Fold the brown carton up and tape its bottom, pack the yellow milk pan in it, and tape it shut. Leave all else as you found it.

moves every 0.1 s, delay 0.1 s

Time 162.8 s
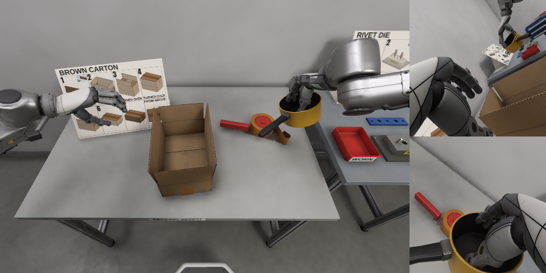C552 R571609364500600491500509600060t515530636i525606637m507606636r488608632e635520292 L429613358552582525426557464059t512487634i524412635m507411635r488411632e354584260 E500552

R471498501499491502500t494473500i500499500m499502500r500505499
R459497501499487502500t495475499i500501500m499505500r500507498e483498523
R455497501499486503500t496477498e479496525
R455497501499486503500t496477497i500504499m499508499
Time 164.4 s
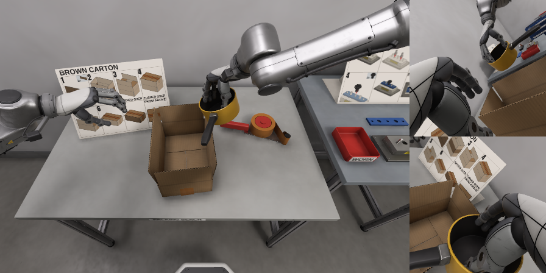C552 R507609367497599483440511579064t513519637i524602637m508598636r490599633e599520323 L429613358552582525426557464059t512487634i524412635m507411635r488411632e354584259 E500552

R463500500500492502500e466502514
R463500501500493502500e468502512
R463500501500493502500e467503511
R464501501500492502500e465503510
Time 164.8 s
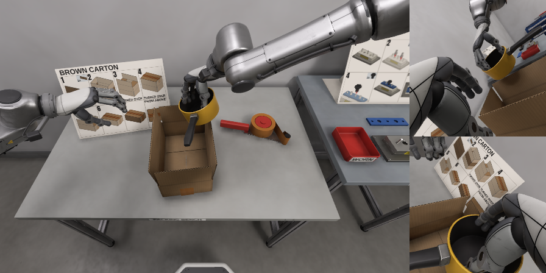C552 R490610367496598482431510571066t513518637i524601637m508598636r490598633e586520328 L429613358552582525426557464059t512487634i524412635m507411635r488411632e355584259 E500552

R464501500500492502500e465504509
R473499500500494502500e473503506
R488498499
hold
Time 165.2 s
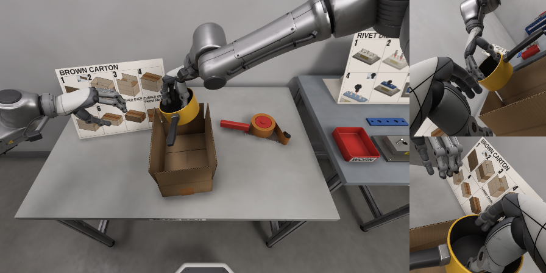C552 R476611368496598481423509563066t513518637i524601637m508598636r490598633e573521332 L429613358552582525426557464059t512487634i524412635m507411635r488411632e355584259 E500552

hold
hold
hold
R499510500 L500499499500499500500
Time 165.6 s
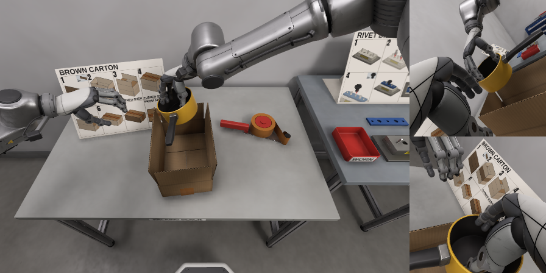C552 R475611368495598481423508563066t513518637i524601637m508598636r490598633e573521332 L429613358552582525426557465059t512487634i524412635m507411635r488411632e354584259 E500552

R498522501
R499530501
R500532501
R501536500
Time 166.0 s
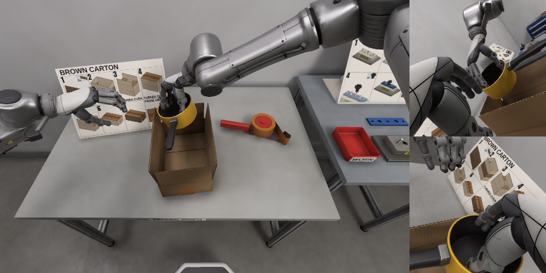C552 R474619369496598481423509563066t513518637i524601637m508598636r490598633e572528333 L429613358552582525427557464059t512487634i524412635m507411635r488411632e355584259 E500552

R501539499e493531504
R501540498 L501499498
R500541498
R501541498
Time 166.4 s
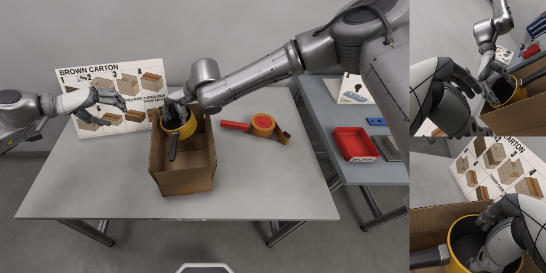C552 R474635369496598481423509563066t513517637i524601637m508598636r490598633e570541335 L429613358552582525427557464059t512487634i524412635m507411635r488411632e354584259 E500552

R502540498
R502537499
R501532499
R501525498
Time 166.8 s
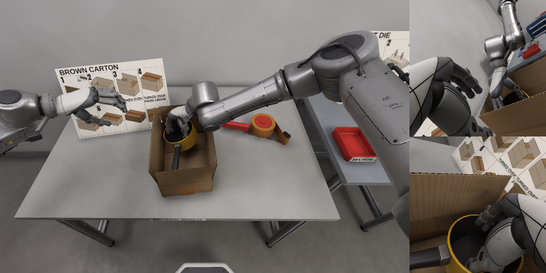C552 R474653369496598481423509563066t513517637i524601637m508598636r490598633e568557334 L429613358552582525427557464059t512487634i524412635m507411635r488411632e354584259 E500552

R501518498
R501513499e492508499
R501510499e491505500
R501508499e492506500
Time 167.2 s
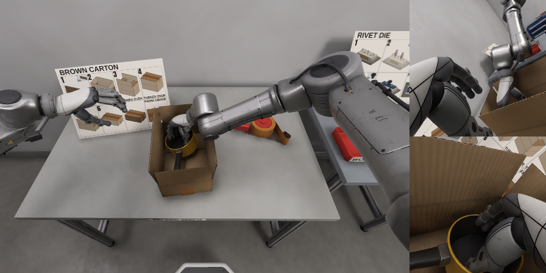C552 R474662369496598481423509563066t513517637i524601637m508598636r490598633e566564333 L429613358552582525427557464059t512487634i524412635m507411635r488411632e354584259 E500552

R502507500e495506499
R501508499
R500510498t497485497i501501499m499505499r499501498
R500509498499500499500t498501498i501493500m499501499
